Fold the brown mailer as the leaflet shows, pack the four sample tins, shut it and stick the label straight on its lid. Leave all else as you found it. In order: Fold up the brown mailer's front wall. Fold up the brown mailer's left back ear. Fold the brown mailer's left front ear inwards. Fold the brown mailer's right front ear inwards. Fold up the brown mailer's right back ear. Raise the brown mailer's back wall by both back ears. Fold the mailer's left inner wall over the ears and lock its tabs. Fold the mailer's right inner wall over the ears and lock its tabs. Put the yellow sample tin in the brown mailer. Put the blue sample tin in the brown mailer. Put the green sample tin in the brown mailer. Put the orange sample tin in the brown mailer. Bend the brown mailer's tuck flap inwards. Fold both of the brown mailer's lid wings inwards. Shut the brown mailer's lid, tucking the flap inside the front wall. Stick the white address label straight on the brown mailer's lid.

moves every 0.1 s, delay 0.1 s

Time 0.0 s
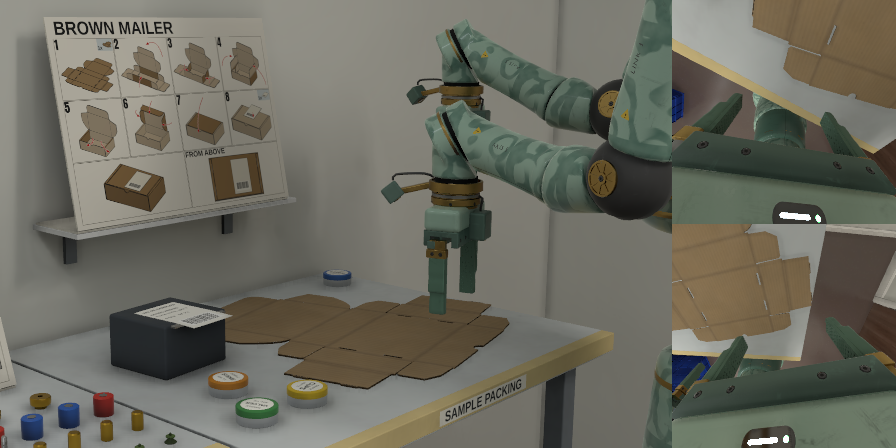C510 R551563684501600500542500591110e602527638 L539586600500600501542500591110e580536539

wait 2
R501499502501498500500
R501498505503494500500
R501497508505490499500
R502496511507486499500
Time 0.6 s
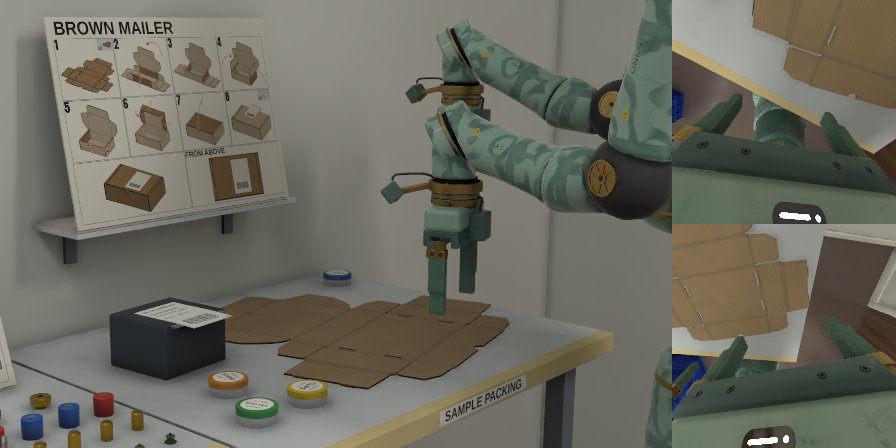C510 R551562685501600502536497593110e603527638 L539586600500600501542500591110e580536539

R502495515510482498500
R502494517512479497500
R501491519513475496500
R500489521515471494500e510504511
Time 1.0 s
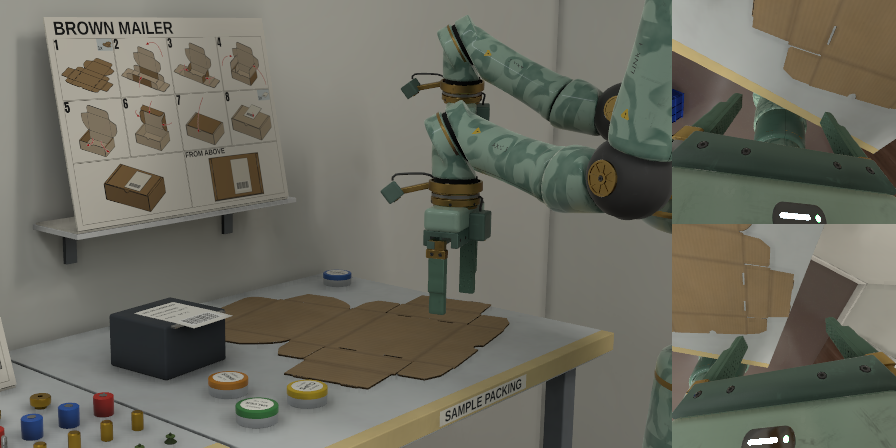C510 R552560692502598518509482598110e605528640 L539586600500600501542500591110e580536539

R499487522517467492500e512505513
R498485522518464490500
R495483521520461487500
R492481520522459484500
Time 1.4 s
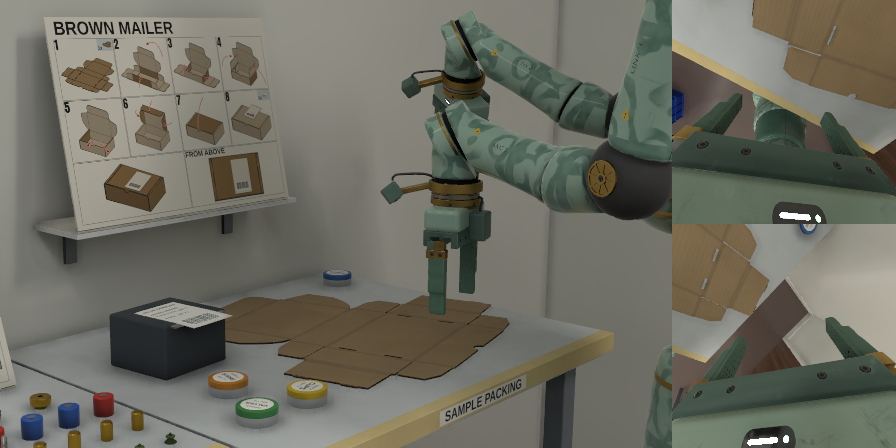C510 R551554701499591542457462582110e609530645 L539586600500600501542500591110e580536539

R489479516523456481500
R487477512525454478500
R483476507528452474500
R477475500534449471500e522503516
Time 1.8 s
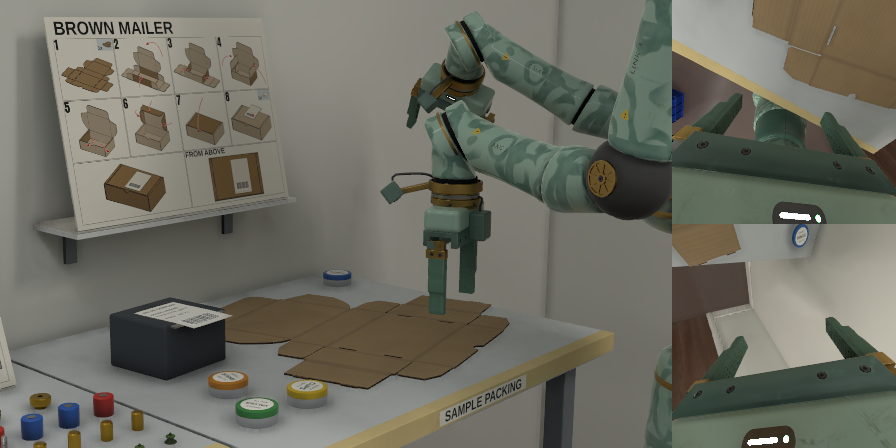C510 R546545708486573567409464521110e616532651 L539586600500600501542500591110e580536539

R469471492539450472500e522502514
R462467485539458482500e516501511
R458462482534469497500e508500507
R455459478527477511500e501500502
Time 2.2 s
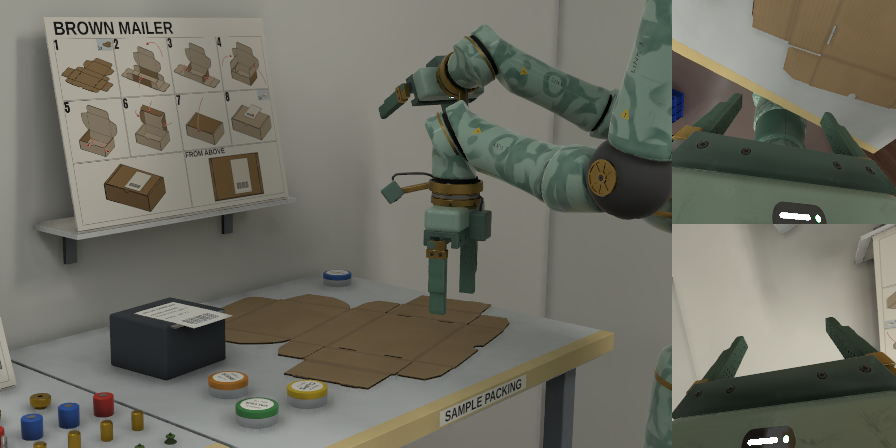C510 R531532704456541580414506449110e624532657 L539586600500600501542500591110e579536539

R454456472520479520500e496500499
R454457463516478523500e495499498
R457459452513475523500e494499498
R460462443512471520500e494499499
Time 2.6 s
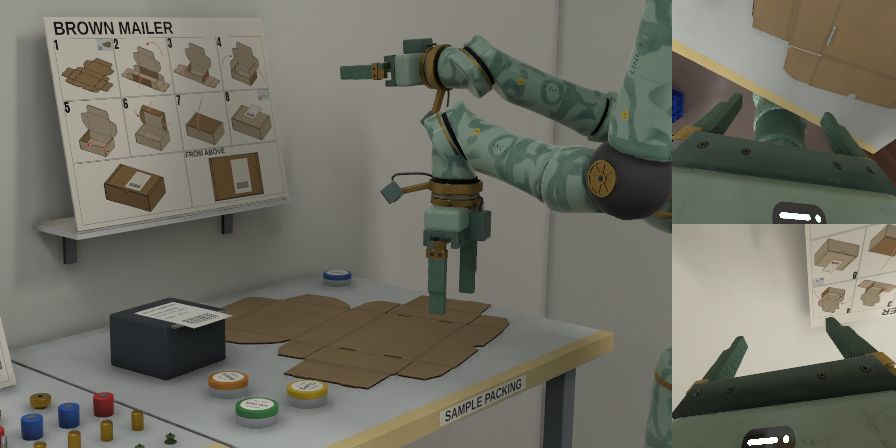C510 R512515690426502567433504426110e622532657 L539586600500600501542500591110e580536539

R466466438514468516500e495498502
R474469438520468510500e497496509
R485471445530470505500e500493519
R496473454541474503500e503490528
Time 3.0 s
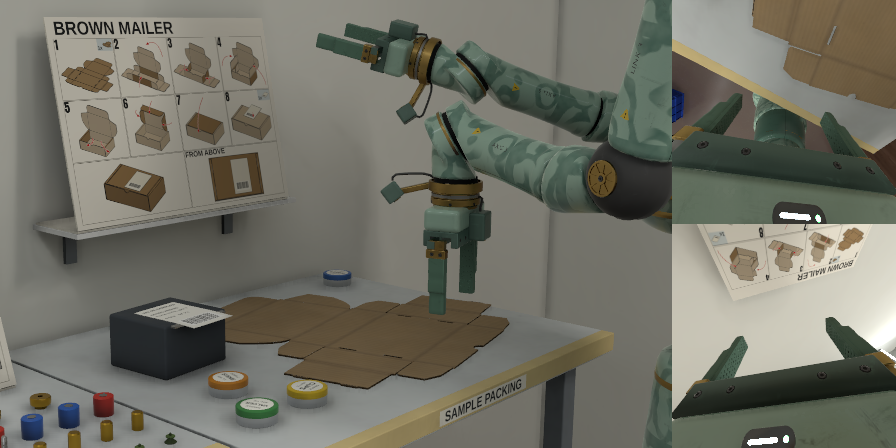C510 R499501664407475525470516406110e620531658 L539586600500600501542500591110e580536539

R507476463550477503500e506487534
R516480468555480506500e507484537
R523485471556481510500e508482537
R528494473555481511500e508481534
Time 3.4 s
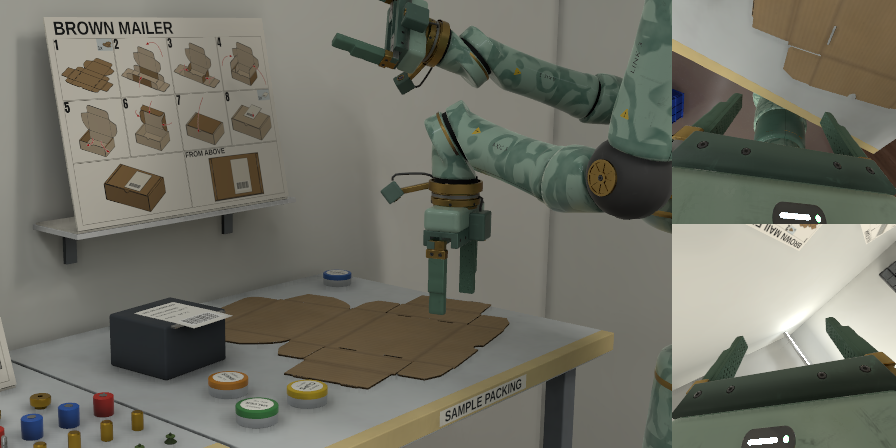C510 R503492648409470473493577437110e622526671 L539586600500600501542500591110e579536539

R531501476553481513500e507480531
R531510479551480515500e504479528
R528519483550479515500
R523527488548478514500
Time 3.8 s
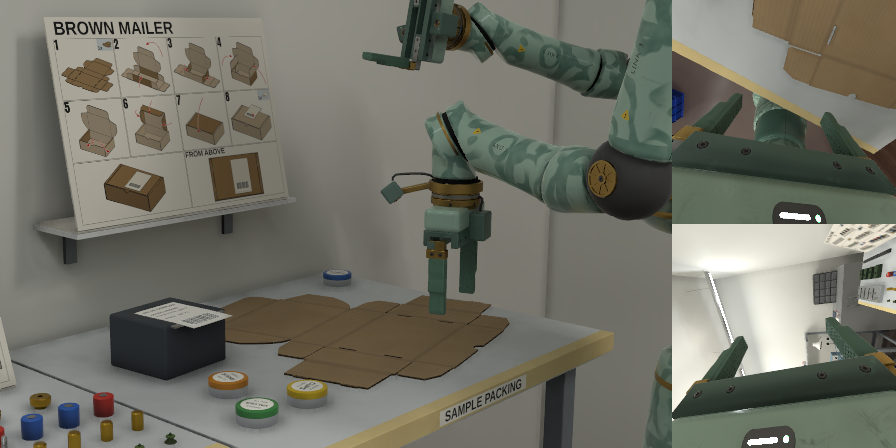C510 R516495638427491433483598506110e625518685 L539586600500600501542500591110e580536539

R518535494547478512500
R514539502545479511500e486482511
R512540511543479510500e485483509
R511538519540479507500e485483508
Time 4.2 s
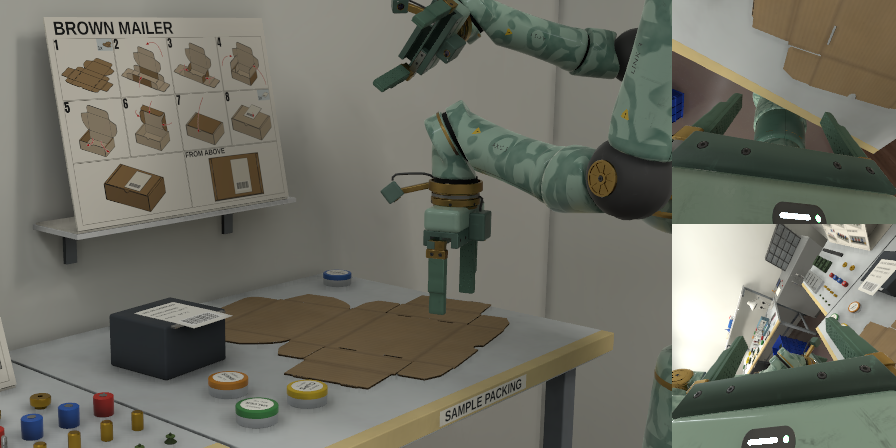C510 R523511637449531420456570556110e622510691 L539586600500600501542500591110e580536539

R511535526538479505500e486482508
R511531531535480504500e488483507
R511526535532481503500e490484507
R510520536529483501500e491485506
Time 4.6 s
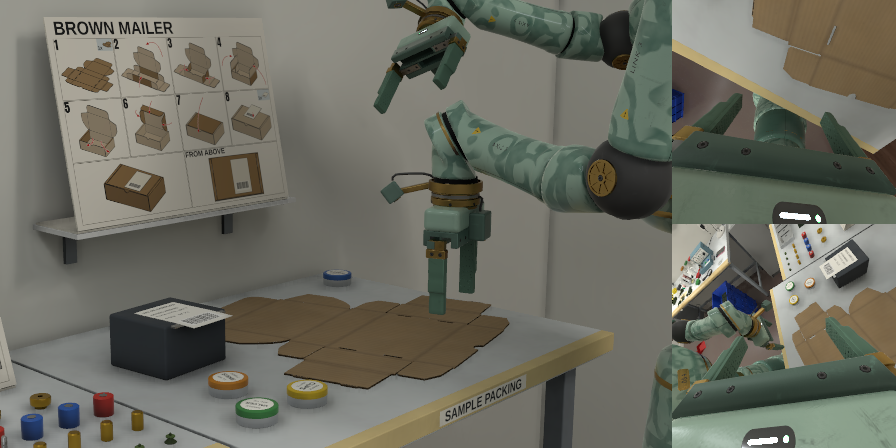C510 R528525648468568434431531566110e616503694 L539586600500600501542500591110e580536539

R510515536526484500500e491486505
R509511535523485499500e492488504
R508508533521487498500e493489504
R506505530518489498500e494490503
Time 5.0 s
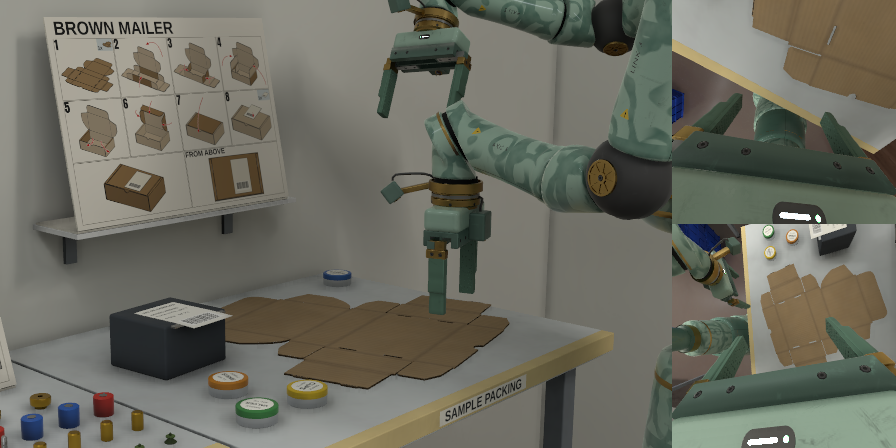C510 R532532664481588456417509554110e613497697 L539586600499600501542500591110e579536539

R506503525515491498500e495492502
R505501521511493498500
R504501516509495498500
R502500511506496499500
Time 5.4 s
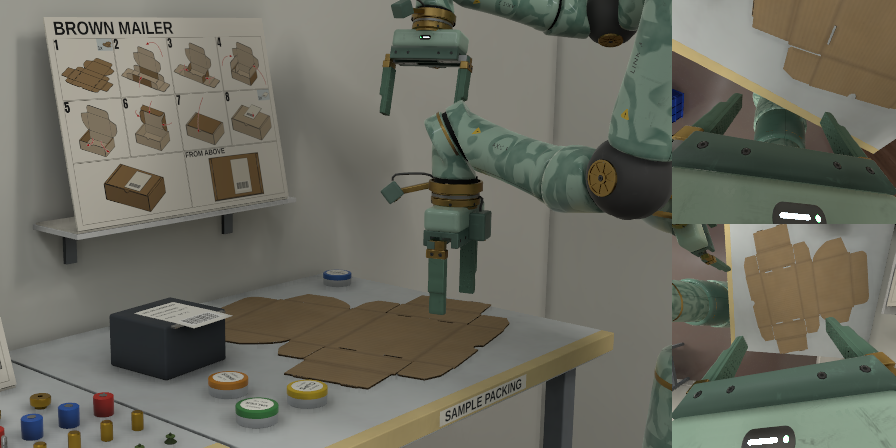C510 R534533674488595473410501544110e612494698 L539586600500600501542500591110e580536539

R501499505503498499500
hold
hold
hold
hold
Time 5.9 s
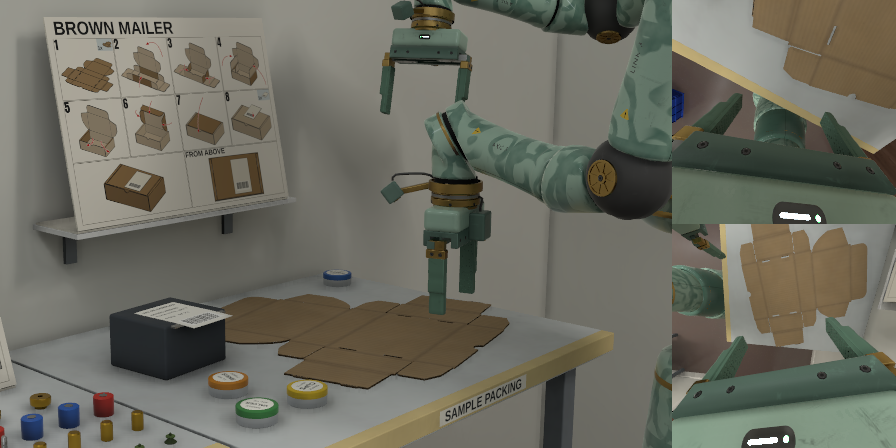C510 R535533676489597476409500542110e611493698 L539586600500600501542500591110e579536539

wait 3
B500498499
B502490495
B505477489
B506469484
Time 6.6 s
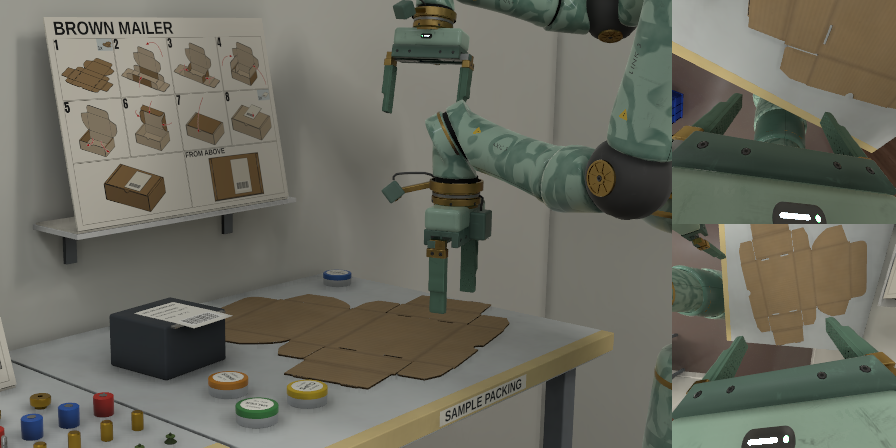C510 R536533679489597477410500543110e612493700 L540586603500600501543499590110e580536541

B506469484
B505477488
R500498495
hold
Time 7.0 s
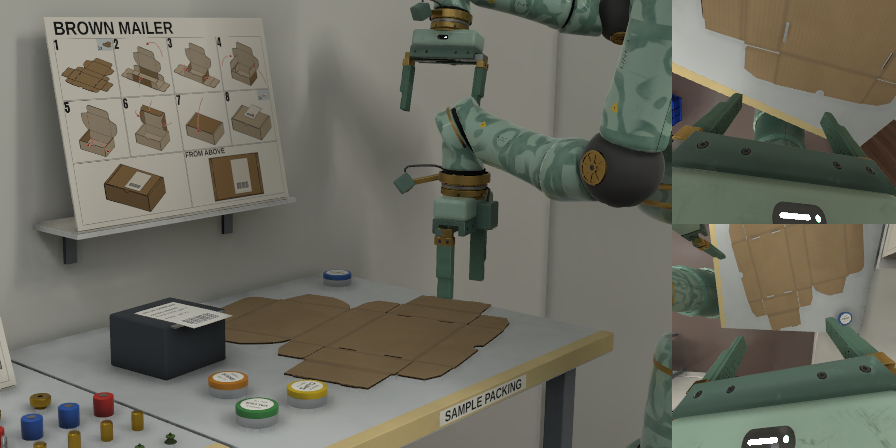C510 R544534696488596476411500546110e620493712 L544586620499600500546500589110e581536555

hold
hold
hold
hold
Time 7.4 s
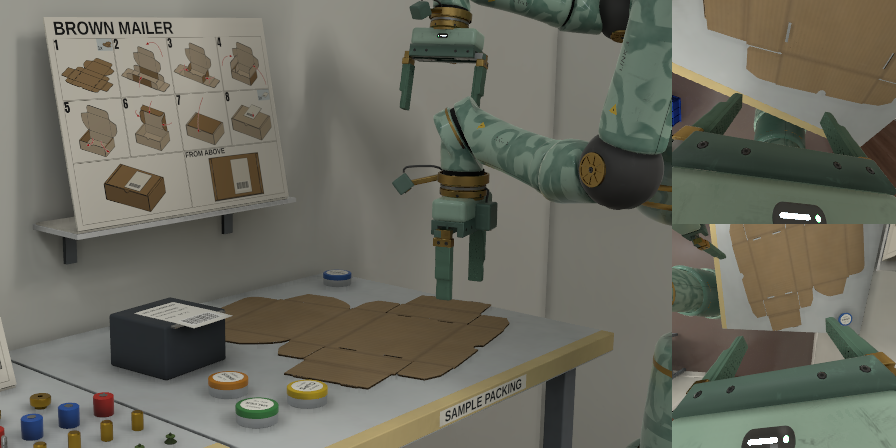C510 R543533695488597477411500546110e620493712 L544586618500600501546500589110e581536555

hold
hold
R500502500 L500499500
R501506501e500506500 Le502506502
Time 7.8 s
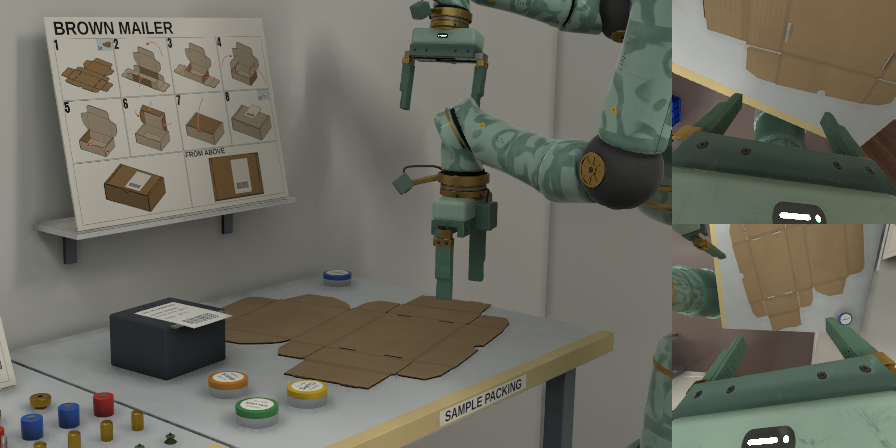C510 R543533694488597477411500546110e621493713 L544586618500600501546500589110e581536555

R501509500e500510501 Le504511503
R500509499e500511501 Le504512503
R500505500 L501500500
hold
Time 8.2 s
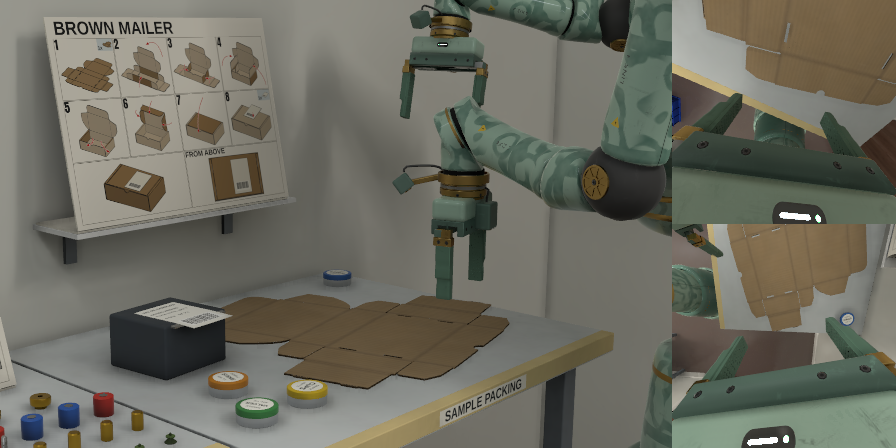C510 R543537695488597477411500546110e621496713 L544586619500600501546499589110e582539556

hold
R500500499 L500500499
hold
hold
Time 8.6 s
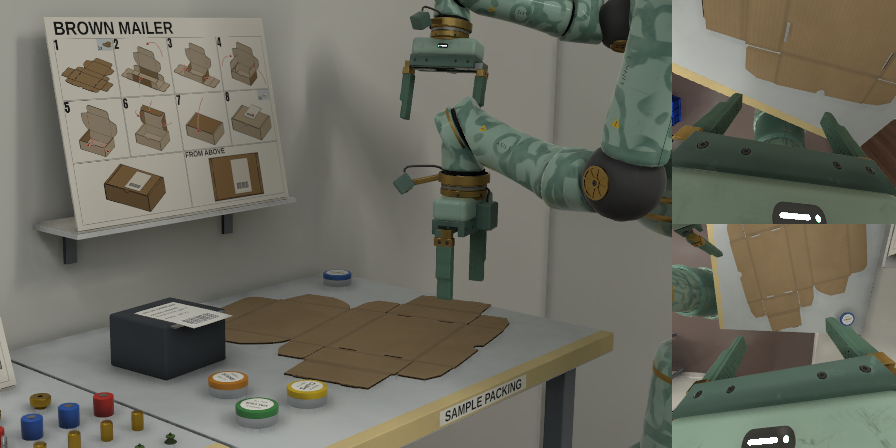C510 R543537695488597477411500546110e621497713 L544586618500600501546500589110e582539557

Le493501496
L500499500e480500489
Le470497485
Le465494484
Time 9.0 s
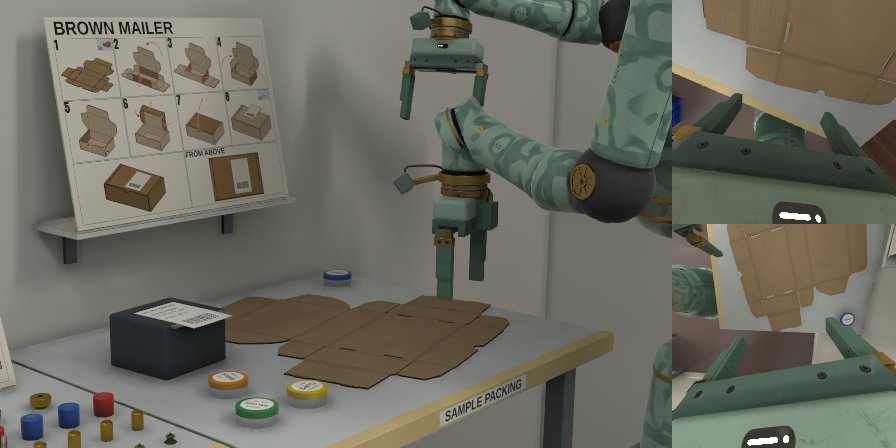C510 R543537695488597477411500546110e620497713 L544586619499600500546500589110e579540554

Le463491485
Le463488487
R494504494 L502491502500499499473e468487493
R481513481 L507472505e478490502
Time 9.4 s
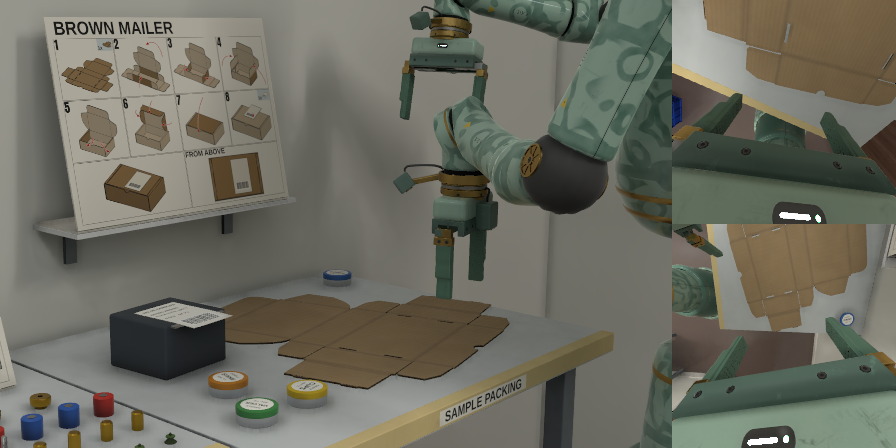C510 R543537694488597477411500546110e620497713 L544586618499600500546500589110e564536548

R471519470500500500497 L511457509500498499460e488493510
R467521466 L513451511500498498474e489492516
R467522466500500501495 L513450512499498498468e474482517
R467522467 L513450512499498499500e455467517
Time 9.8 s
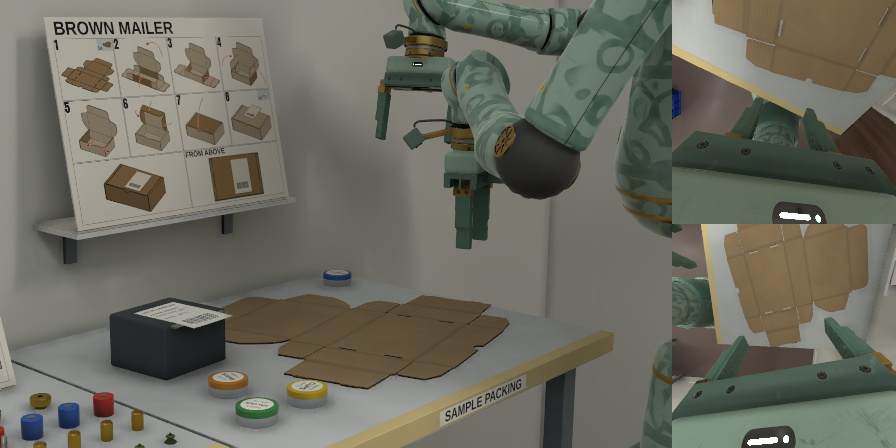C510 R531545682489597476411501546105e610501705 L549568622501600501544499590042e557532551

R466522467 L510459508499498499500e455464514
R466522466 L506479503e475478507
R473517472 L502494500
R486508485
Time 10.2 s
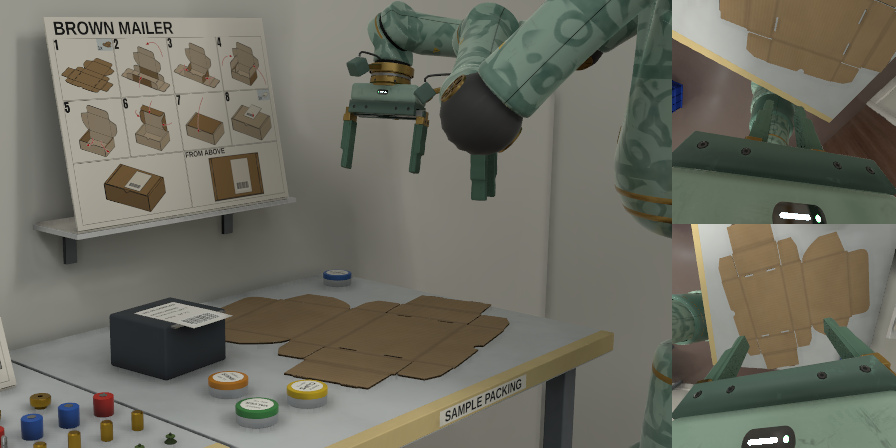C510 R517555668489596476411501546105e597503691 L552555625501600499542500591029e542521556

L501499500
hold
hold
R500500499501500500500
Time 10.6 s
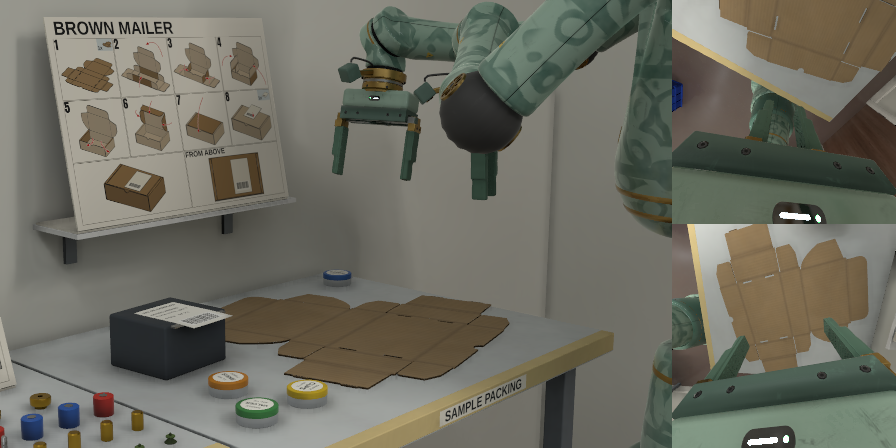C510 R515556666488596477411500546105e593503686 L552555625502600499542500591029e541520556

hold
R500502499e500503501 L501502500e490494500
R500508500e500509501 L501508501e479489500
R500515501e500517501 L500514501e475490501
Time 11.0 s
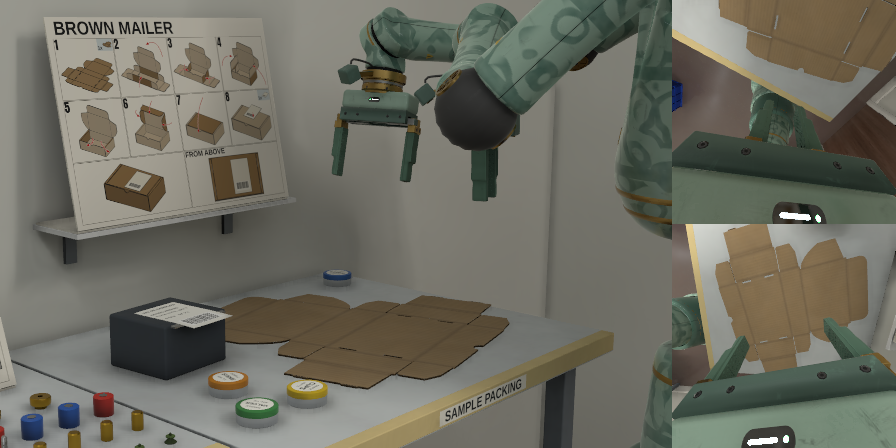C510 R515557666488597477411500546105e593503686 L553556625501600499542500591029e540520556

R500520500e500522501 L499520500e478496501
R500525499e500525501 L500524499e482501501
R501526500e500525501 L500525499e485505501
R501523500e500524502 L500523500e488507502
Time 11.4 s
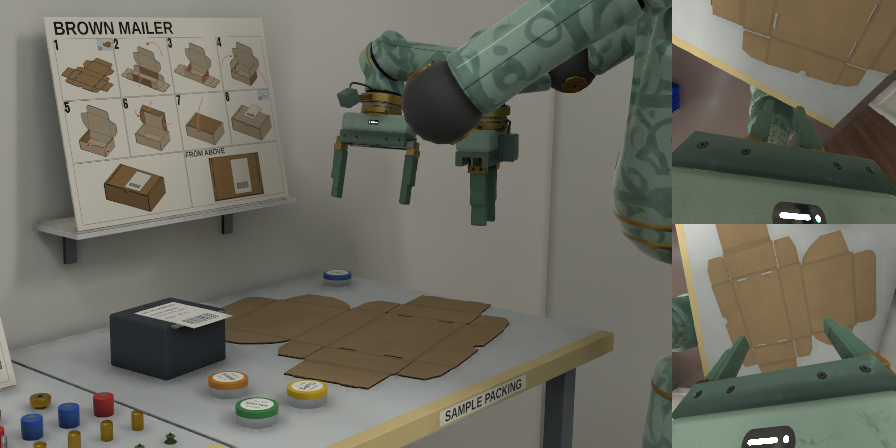C510 R515567666488597477411500546105e593512687 L552566625501600499542500591029e531518556

R500521500e500523502 L500520500e490509503
R500521500e499522503 L500520500e491510503
R501521500e499522503 L501521500e491511503
R500519500e499522503 L501520500e491511503
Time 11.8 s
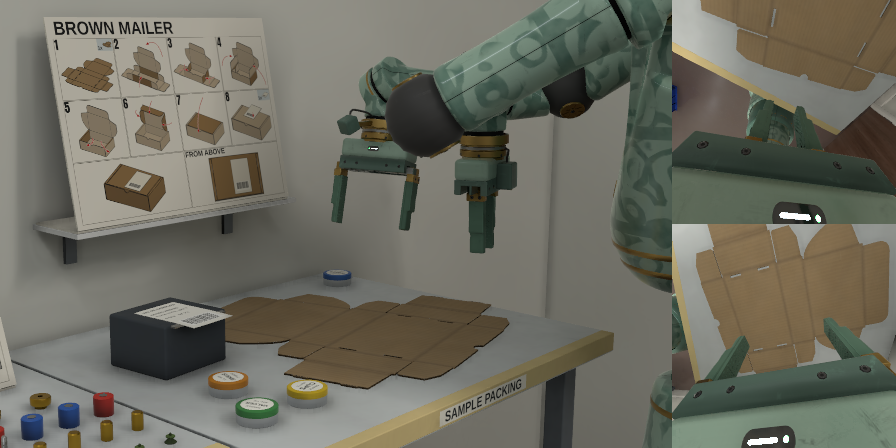C510 R515577666488597477411500546105e593522687 L552575625502600499542500591029e526522557

R500519500e499523503 L500519500e491511503
R500520500e499522504 L500519499e491511504
R501520500e499522505 L500519499e491511504
R501520500499500500500e499523505 L500520500e492511505
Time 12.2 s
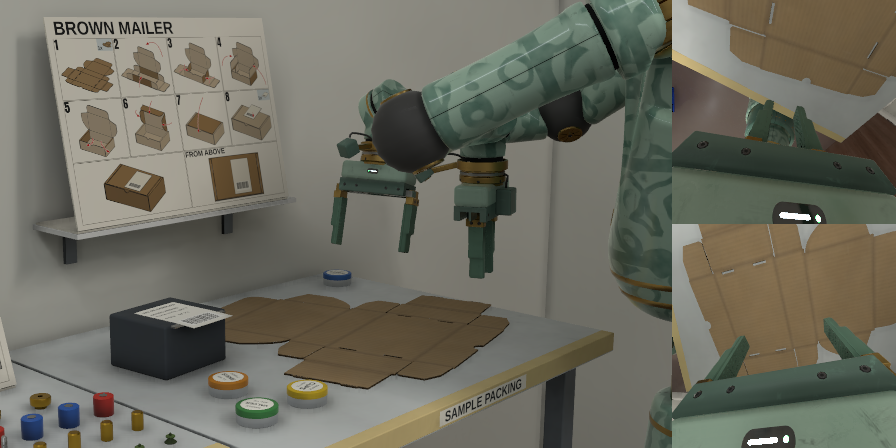C510 R515585666488597477411500546105e593532689 L552584625502600499542500591029e523526559

R501521500e499523504 L500521500e492511505
R500520499e499522504 L501520500e492510506
R500518499e498521505 L501518500e491507506
R501515500e498519507 L500515500e490504507
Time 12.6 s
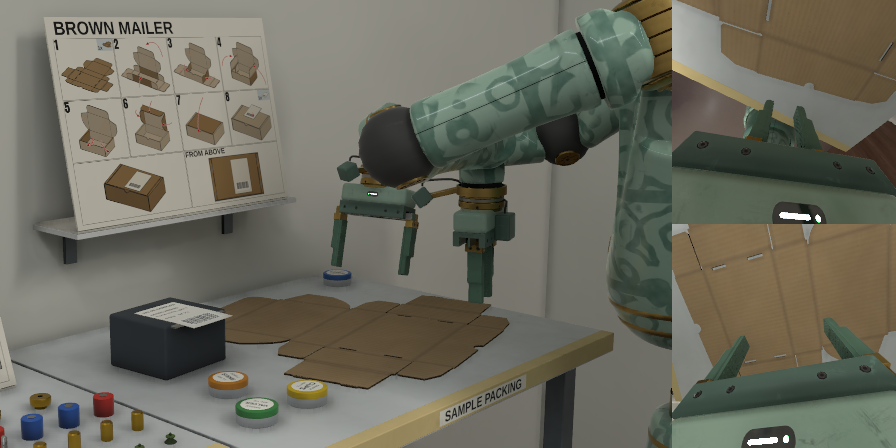C510 R515594666488596477411500546105e593542691 L552593625502600499542500591029e519531561

R501509500e498515508 L500510500500499500500e490500507
R500503500e498507505 Le493494506
hold
hold
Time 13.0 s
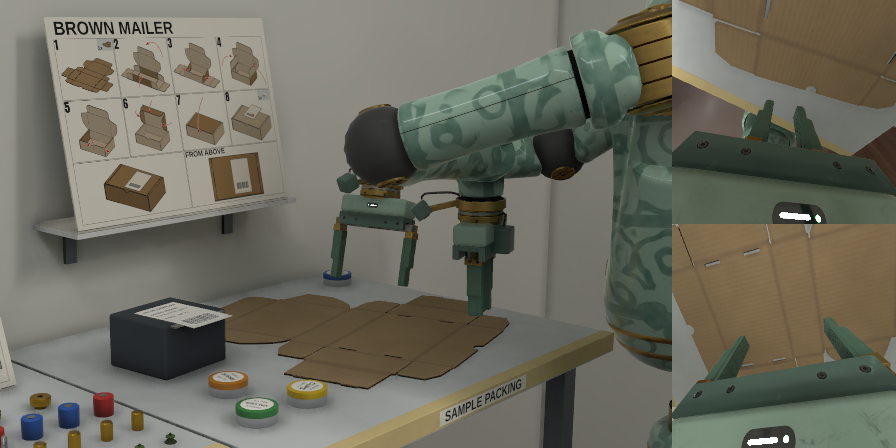C510 R515597666488597477411500546105e592548694 L552596625501600499541500591029e515531564

hold
hold
R500519500501500500500 L502519500
R501536500 L504536500
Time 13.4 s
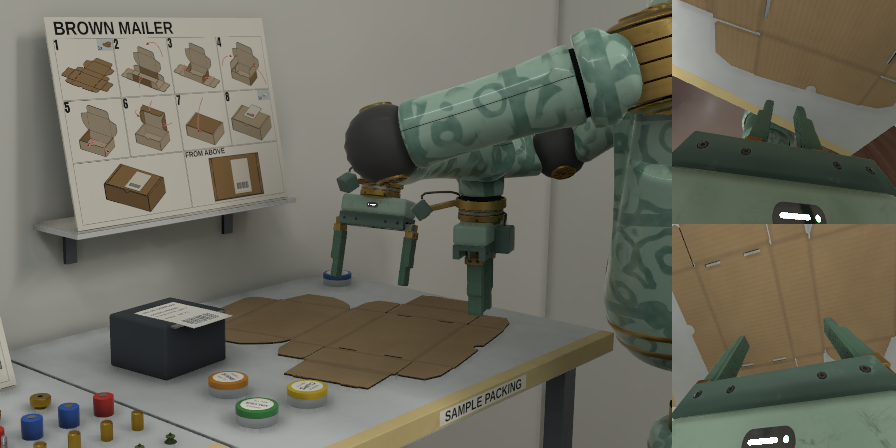C510 R515598666488597477411500546105e592547694 L552597625501600499541500591029e515530564

R501537500 L504537499
R500526500 L502527499
R501514500 L502514499
hold
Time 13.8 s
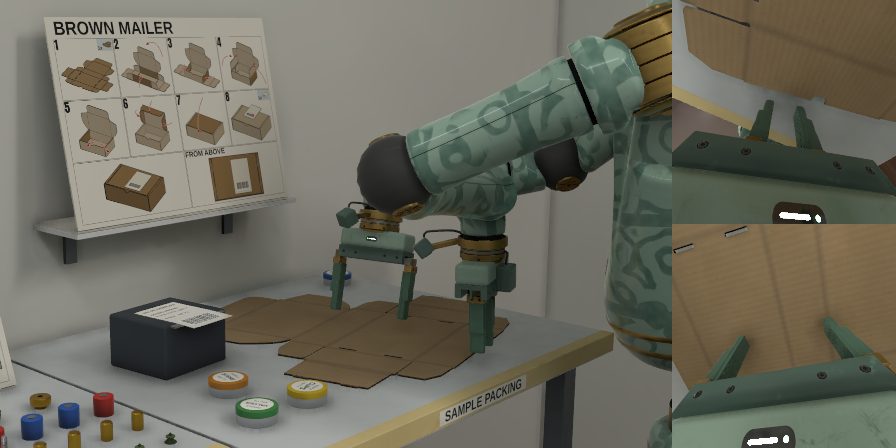C510 R515612666488597477411500546105e593552690 L553611625502600499541500591029e519539563

L501500500
R500500500
L500500500500501500500
hold
hold
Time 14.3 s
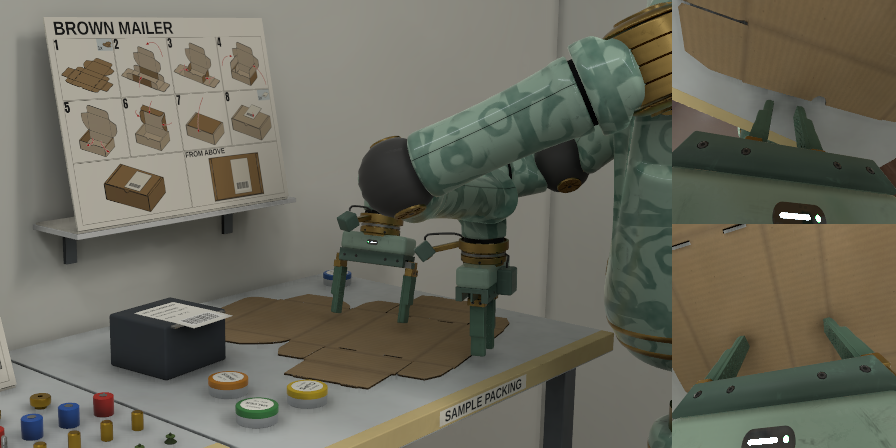C510 R515612666488597477411500546105e593552689 L554611625502600499542500591029e519540563

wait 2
R500501500
R500504500
R500506500
R500507500
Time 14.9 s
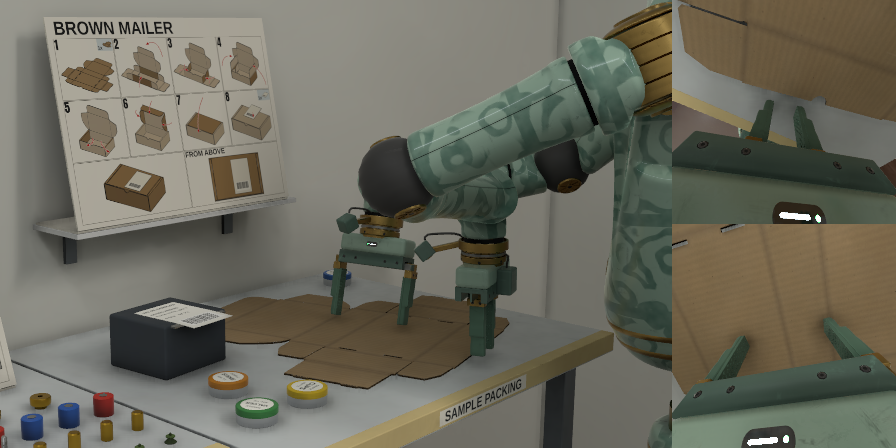C510 R515613666488597477411500546105e593553689 L554611625502600499542500591029e519540563

R501507500
R501508500
hold
hold
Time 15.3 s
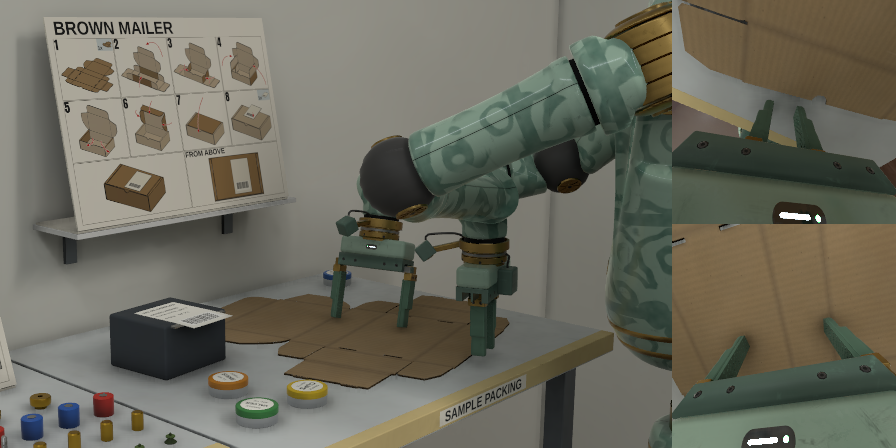C510 R515614666489597477411501546105e592552688 L554611625502600499542500591029e519540563

R501509501
R501510501 L499503500
L499505501
L499506501
L499505501500499500500
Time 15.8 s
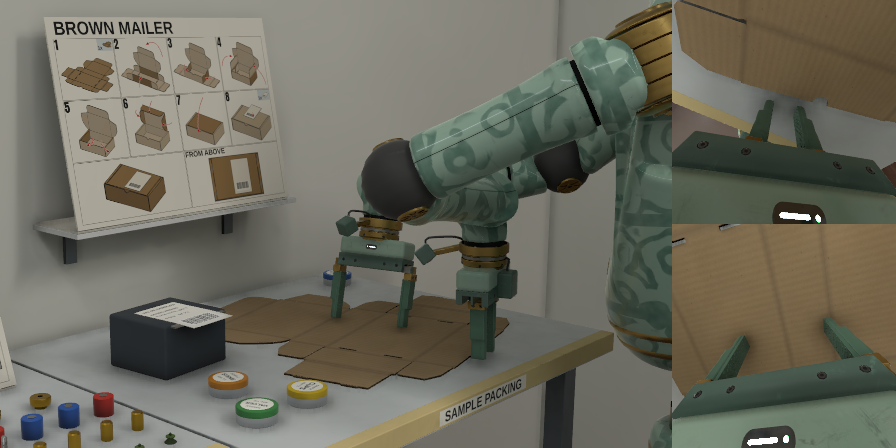C510 R515614666489597477411501546105e592552688 L554613625502600499542500591029e519541563

L499506501
L499506501
L499500501
hold
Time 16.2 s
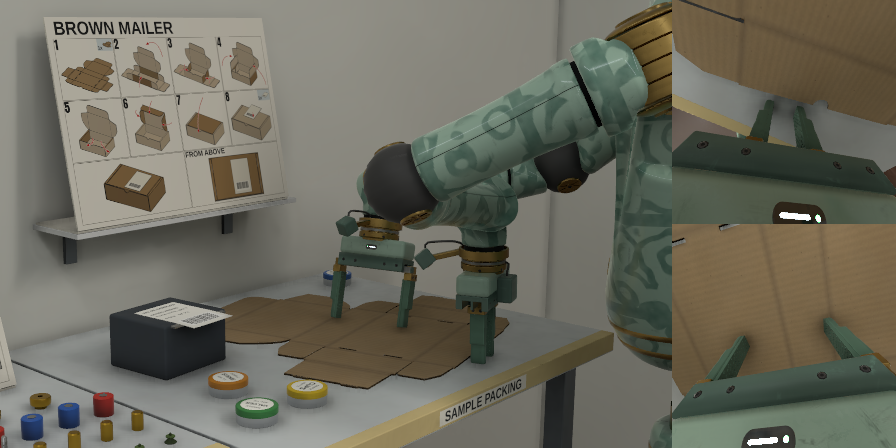C510 R515614666489597477411501546105e592552688 L554614625501600500541500591029e520542563

hold
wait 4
L498500501
L495500503500501500500
L493500504
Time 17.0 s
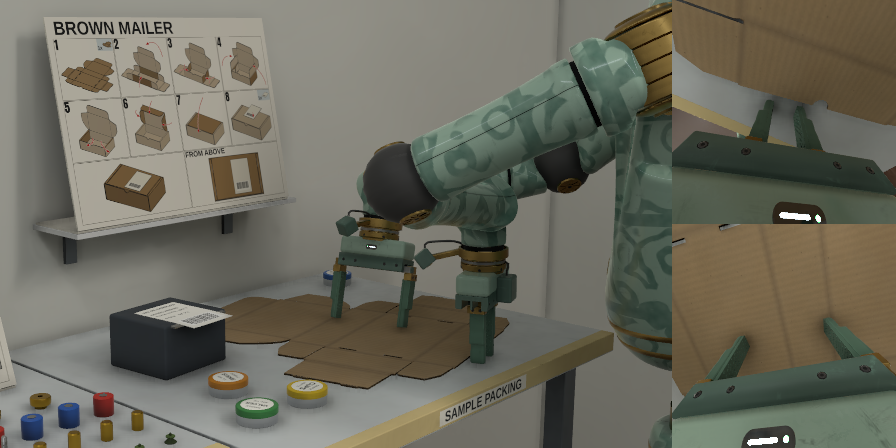C510 R515614666489597477411501546105e592553688 L554614625502600499541500591029e520542563

L493500504
L494500503
L494500503
L494500503502499499500
